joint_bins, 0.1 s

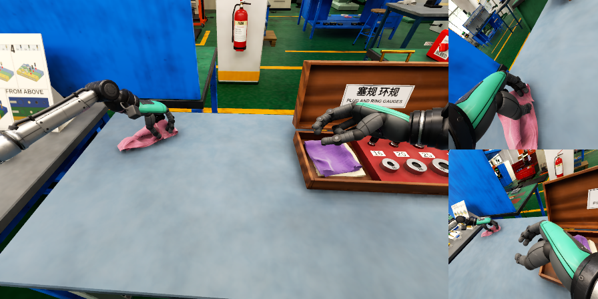R joints 85 84 -84 115 137 -30 14, 487 -179 174, -11 86 -50, 99 12 -1, 26, tips 15 26 124, 23 68 125, 6 67 125, -10 40 66, -22 39 59. L joints 72 47 -64 71 88 -52 -26, 651 250 27, 5 -4 -100, -77 64 -7, 24, tips 15 -27 124, 24 -66 125, 6 -66 125, -10 -40 66, -21 -39 59. Torso joints 229. Base. Head 4 36. Camera 149 6 444, 72 6 -70, 7 -100 -1

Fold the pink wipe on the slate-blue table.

128 128 128 128 128 128 128 71 128 128 128 128 128 128 128 128 128 128 128 128 128 128 128 128 128 128 128 128 128 128 54 128 126 128 127 130 127 128 131 128 128 128 128 128 128 128 128 128 128 128 128 128
